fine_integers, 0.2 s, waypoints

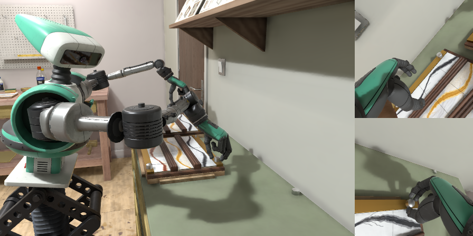R 581 -148 76, 0 0 -100, 86 -50 -1, 22, tips 15 28 124, 24 66 125, 6 65 125, -10 40 66, -22 39 59. L 571 396 171, 0 0 -100, -95 32 0, 65, tips 15 -7 124, 24 -87 125, 6 -87 125, -10 -40 66, -21 -40 59. Base. Camera 247 -1043 463, 20 95 -25, 98 -21 -2
58070,-14760,7556,-27188,-15620,22,2238,1481,2816,12419,2383,6576,12527,612,6532,12548,-969,4022,6577,-2152,3939,5920,57061,39602,17067,-18330,25481,61,6510,1455,-663,12408,2374,-8666,12534,640,-8681,12509,-972,-4004,6578,-2146,-3958,5924,0,0,0

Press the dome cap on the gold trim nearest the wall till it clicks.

58142,-14700,7417,-27226,-15641,-16,1407,1474,3206,12415,2384,6072,12528,613,6142,12545,-970,4024,6582,-2134,3947,5924,57061,39591,17053,-18329,25482,63,6563,1465,-718,12405,2369,-8620,12532,633,-8636,12512,-975,-4018,6582,-2128,-3956,5854,5,0,-1
